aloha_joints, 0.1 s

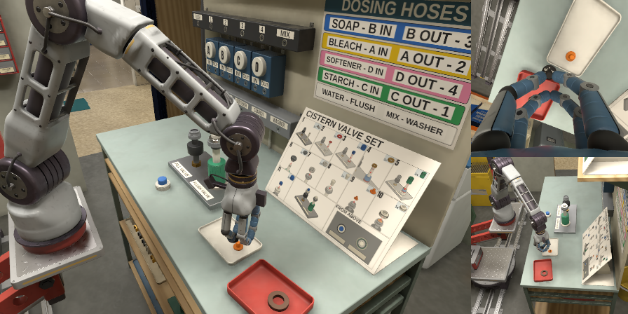R joints 46 25 106 0 50 -77, 658 -376 108, 0 0 -100, 85 52 0, 7, tips 19 -12 146, 18 12 147, -18 7 146, -18 -5 146. Torso joints 386. Camera 350 -830 621, 47 73 -49, 84 -54 0
[0.797, 0.435, 1.845, 0.001, 0.867, -1.350, 0.06, 0.019, -0.012, 0.146, 0.018, 0.012, 0.147, -0.018, 0.007, 0.146, -0.018, -0.005, 0.146, 0.386]

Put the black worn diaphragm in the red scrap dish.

[0.853, 0.543, 1.745, 0.002, 0.859, -1.248, 0.00, 0.019, -0.006, 0.145, 0.018, 0.003, 0.143, -0.018, 0.000, 0.143, -0.018, 0.002, 0.143, 0.386]
